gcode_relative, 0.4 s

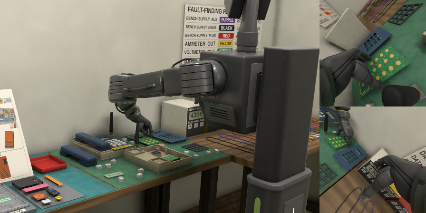R 427 -280 167, 0 0 -100, 98 17 0, 81, tips 13 -10 103, 18 89 104, 3 90 105, -11 90 102, -24 88 86. L 567 -50 12, 0 0 -100, 1 100 0, 50, tips 13 3 105, 13 -82 106, 5 -37 55, -8 -34 49, -18 -34 45. Base. Camera -717 1120 526, 70 -68 -21, -69 -72 5

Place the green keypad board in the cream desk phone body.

T2 G91 G1 X-0.1 Y0.9 Z14.3 A0.0 B0.0 C0.0 S35.4
